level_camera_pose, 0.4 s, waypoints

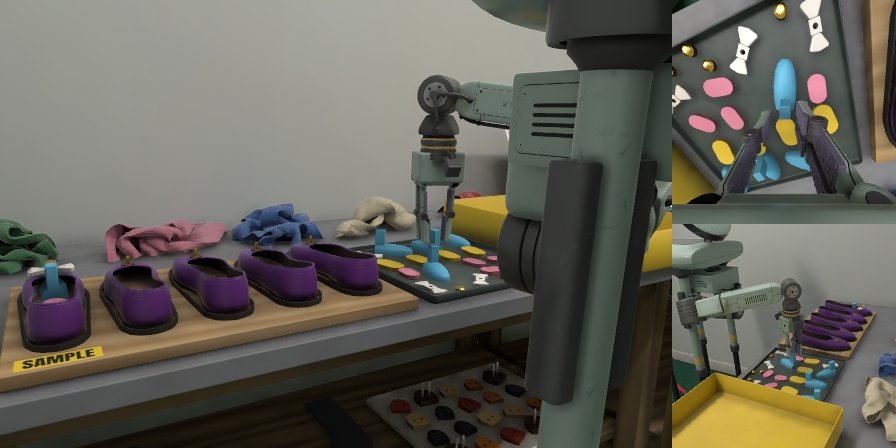R 185 218 973, 0 100 0, -99 0 -15, 29. Base. Camera 1131, 0 21 98, 100 -1 0
R546554493500600500401500485029 B500500500

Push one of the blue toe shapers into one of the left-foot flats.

R546560493
